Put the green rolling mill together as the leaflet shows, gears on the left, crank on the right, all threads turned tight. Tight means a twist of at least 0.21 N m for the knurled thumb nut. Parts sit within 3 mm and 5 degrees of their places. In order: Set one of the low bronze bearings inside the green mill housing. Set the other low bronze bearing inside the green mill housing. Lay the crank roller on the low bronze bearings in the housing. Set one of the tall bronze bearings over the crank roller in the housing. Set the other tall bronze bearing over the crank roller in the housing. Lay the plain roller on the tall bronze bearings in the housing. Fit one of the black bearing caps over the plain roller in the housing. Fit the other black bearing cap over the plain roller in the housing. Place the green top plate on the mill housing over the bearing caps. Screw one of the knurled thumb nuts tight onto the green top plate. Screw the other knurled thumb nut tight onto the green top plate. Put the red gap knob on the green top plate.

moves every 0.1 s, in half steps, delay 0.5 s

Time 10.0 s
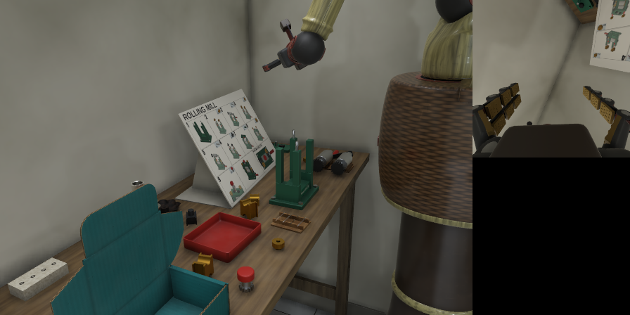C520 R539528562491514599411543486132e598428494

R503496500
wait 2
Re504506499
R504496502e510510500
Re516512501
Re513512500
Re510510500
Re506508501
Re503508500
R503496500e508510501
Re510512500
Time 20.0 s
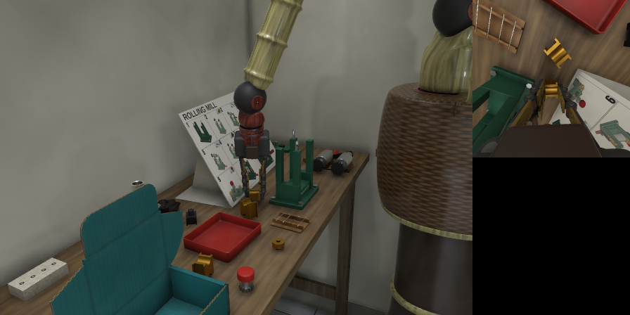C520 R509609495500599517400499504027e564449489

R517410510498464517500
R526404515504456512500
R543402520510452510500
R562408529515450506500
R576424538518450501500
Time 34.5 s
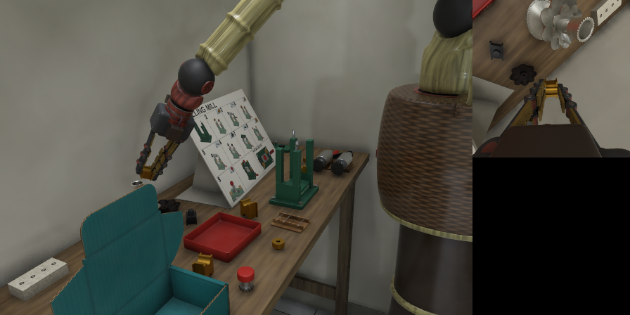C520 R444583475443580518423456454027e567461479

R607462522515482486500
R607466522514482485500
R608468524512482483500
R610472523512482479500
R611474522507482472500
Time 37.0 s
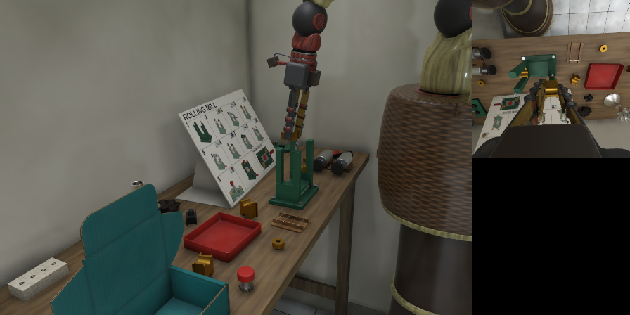C520 R534570492485599507452499412027e592409491

hold
R503506500
R502516499
R500522497498500501500
R502522499
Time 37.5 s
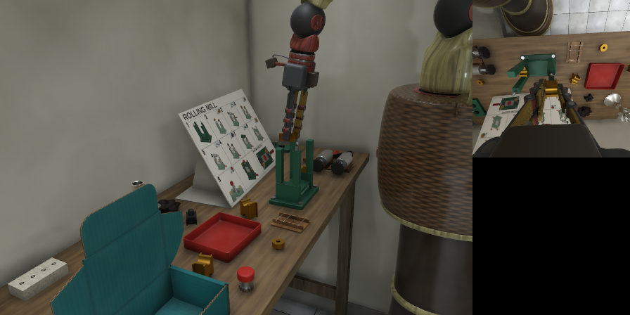C520 R533571492485599507452499412027e592410491

R503518500
R503514500
R506514501
R506520501
R503534500
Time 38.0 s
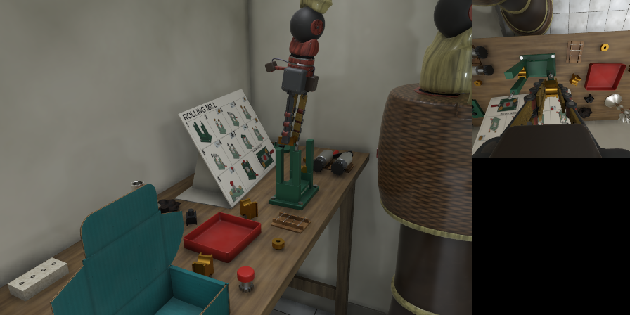C520 R533575492485599507452498412027e588413491

R501546502
R503554500
R503554500
R503548500
R503542500
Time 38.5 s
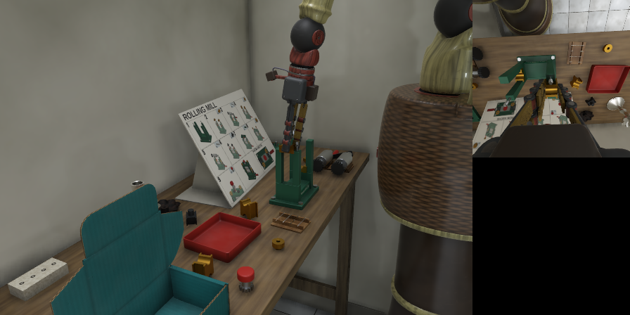C520 R533581492484599506452498412027e584418491

R503534500
R503528500
R503520500
R503512500
R503504500
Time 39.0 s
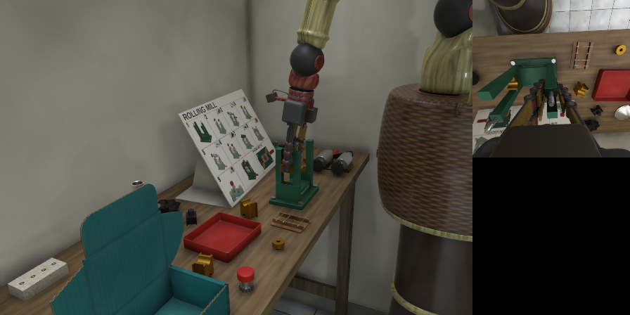C520 R533596492484599506452498412027e580431490

hold
hold
R504500502501500502513
hold
R504500502500500500500
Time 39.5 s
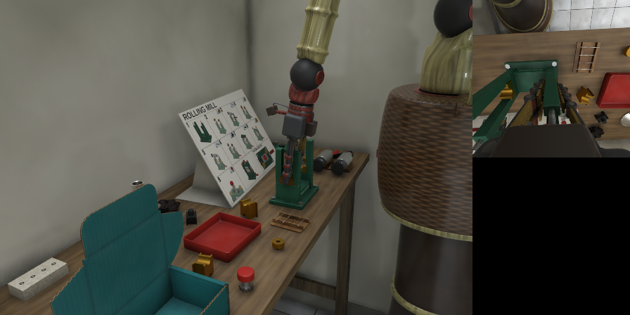C520 R533602492484599506452498412027e579436490

hold
hold
hold
R504478499
R504448499
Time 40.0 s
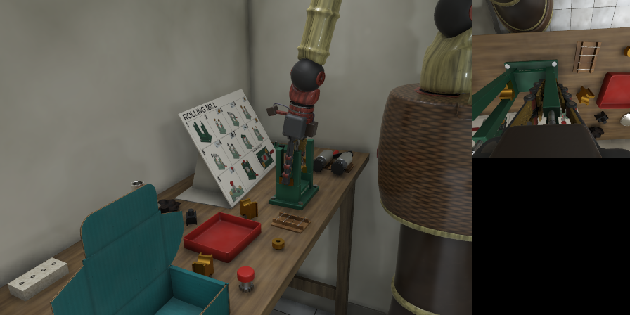C520 R533603492484598507452498412031e580437490

R503420500
R503402500
R503394500
R503394500
R505406504498502501518
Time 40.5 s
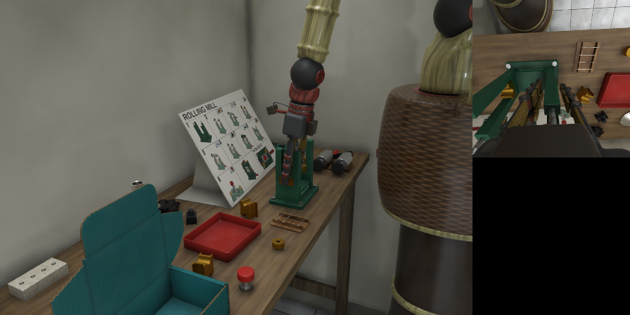C520 R533598492484598507452498412040e581432490

R506422505498504504500
R515444516497506510500
R524466529498510517500
R534480539496514521500
R536484541496516521500
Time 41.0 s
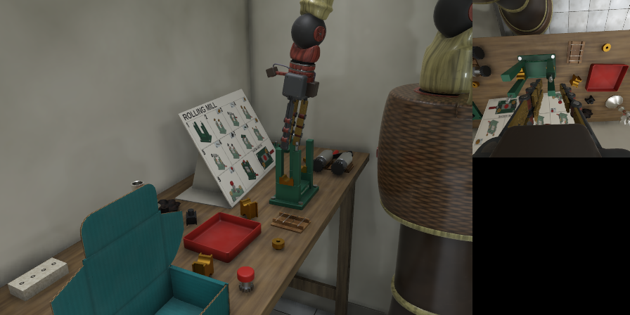C520 R533572492483598506451497413040e590410491

R533490538496518518500
R530496537496518515500
R530500537498518514500
R530500537498518514500
R535500544496522515500
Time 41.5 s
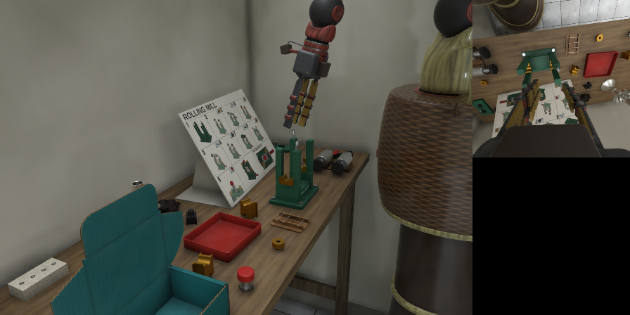C520 R539563500469595505444487418058e610406495

R543502550496528515500
R546506555496532515500
R552512563494538512500
R562518576492546509500
R567524582492554506500
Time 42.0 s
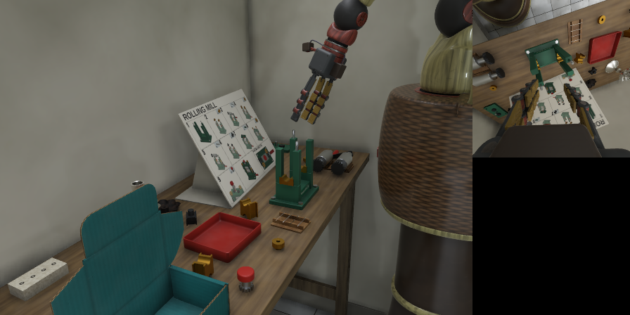C520 R547564510457590508434475430058e633414496

R569530586491558504500
R571534584488556501500
R571540582486556498500
R561542572486550495500
R550540560486542491500
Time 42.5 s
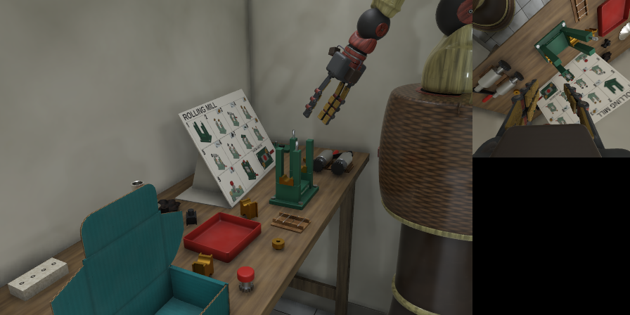C520 R561568528453586520416463461058e650425491

R544536552483536488500
R538532544485530486500
R530530533485522486500
R522526523486518488500
R523528520486516488500
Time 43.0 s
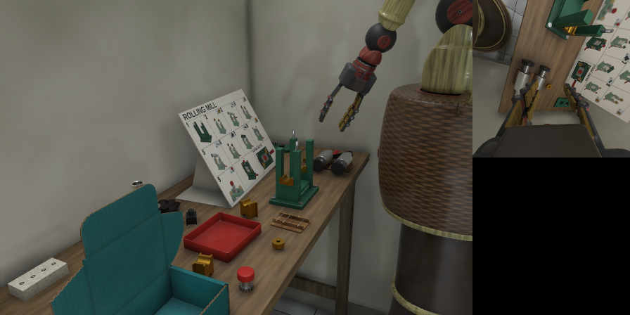C520 R577580547465590527408462507058e639427495

R520528520488516487500
R519528518488514487500
R514526512486512488500
R512526509486510488500
R508528507487510490500
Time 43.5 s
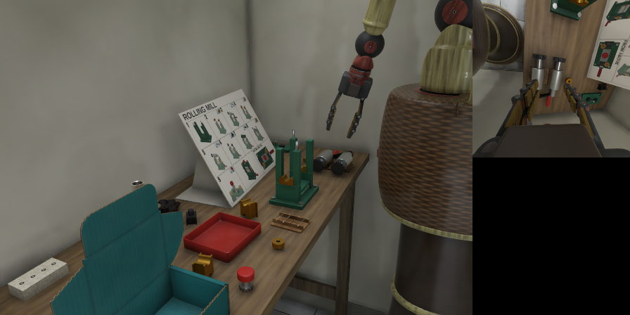C520 R584589555480596518408475531058e621424517

R509528506487508490500
R510528503488508491500
R506534501491506492500
R504532499495504494500
R503516498498502497500
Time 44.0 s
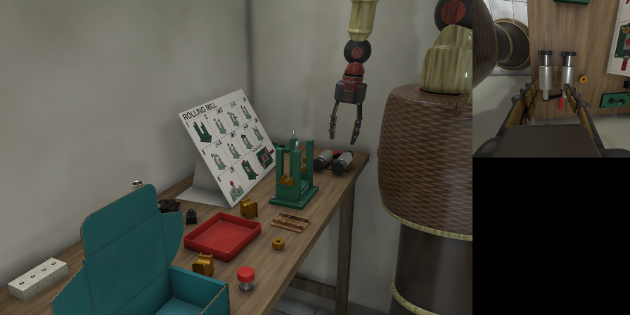C520 R587597559493599507410491543058e605426539

hold
hold
hold
hold
hold
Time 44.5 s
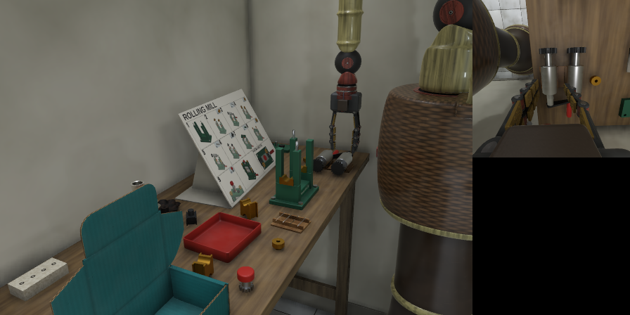C520 R588605560500600500412500548058e596432551

R500498497
hold
hold
hold
R504518499
R507536500
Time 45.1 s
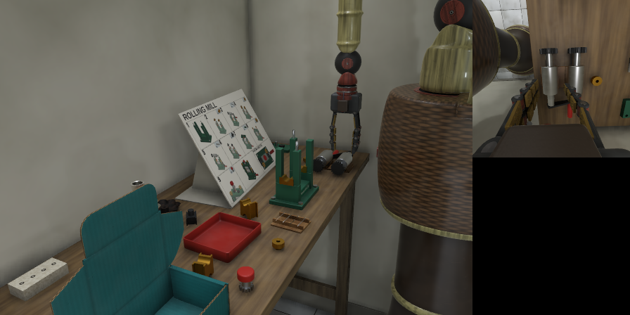C520 R588605560500600500412500548058e595432551

R509542498
R506534501
R503526498
R502518499
R502508499
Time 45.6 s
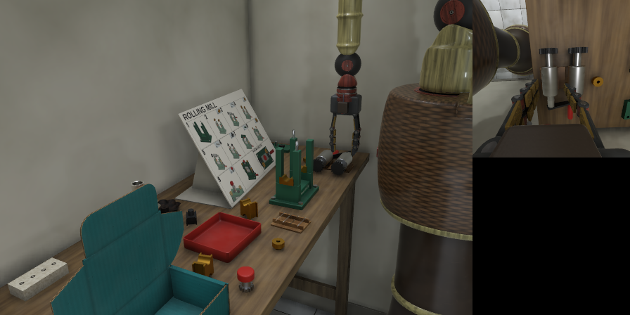C520 R589609559500600500412500548058e596436552

hold
hold
R502498499500500500472
hold
hold
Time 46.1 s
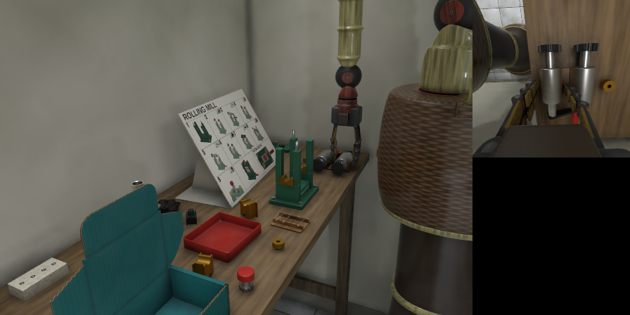C520 R589616560500600500412500548058e596443552

hold
hold
hold
hold
hold
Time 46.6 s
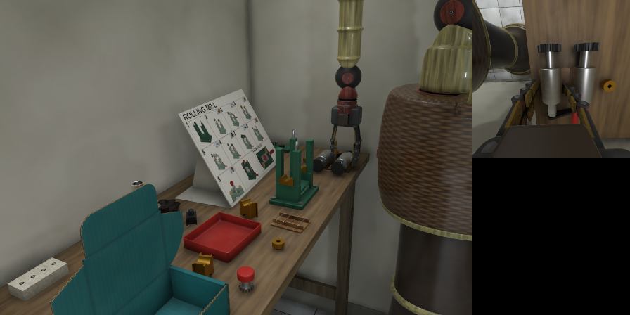C520 R589616560500600500412500548057e596443552

hold
hold
hold
hold
hold
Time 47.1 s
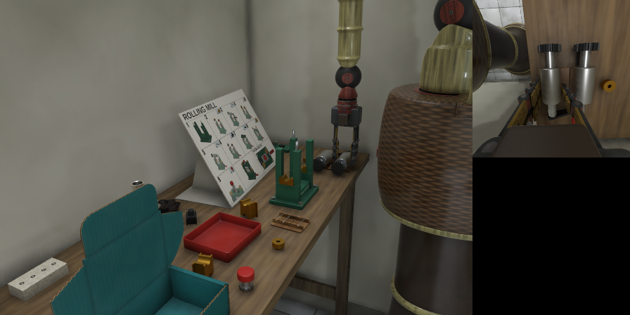C520 R589616560500600500412500548042e596443552

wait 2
R500492497
R500486497
R502482499
R502476499
R502470499
R500458500
R502448499
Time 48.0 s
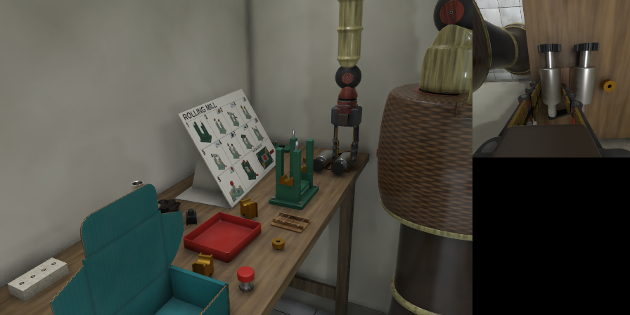C520 R589616560500600500412500548041e596443552

R502442499
R502438499501500502500
R502434499504500502500
R500444497507500502500
R501462494511500504500
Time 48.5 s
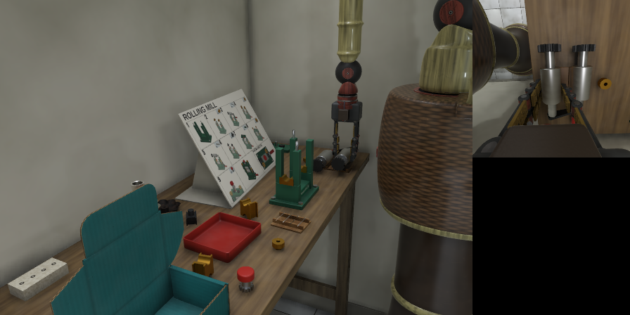C520 R589610560500600500412500548041e596435551

R499470496512500506500
R499470496513500508500
R498468497515500506500
R496468495515500506500
R495464494515500506500
